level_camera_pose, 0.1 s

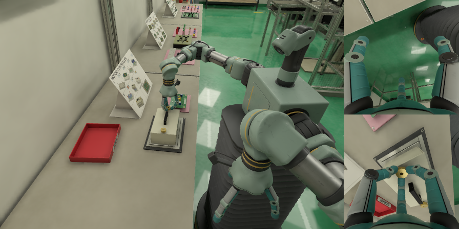R -11 712 996, 0 100 0, 41 0 -91, 20, tips 0 -18 146, 15 10 145, -16 8 146. L 183 512 312, 0 100 0, -7 0 100, 142, tips 0 82 147, 71 -41 147, -71 -41 147. Base. Camera 823, 1 61 79, 100 -1 0
R497678499500600500541500409020t500500500i500500500m500500500 L546628328500600500493500600142t500500500i500500500m500500500 B500500500

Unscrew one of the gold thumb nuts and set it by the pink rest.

R497678499500600500586500449005t500522488i476484483m528486481
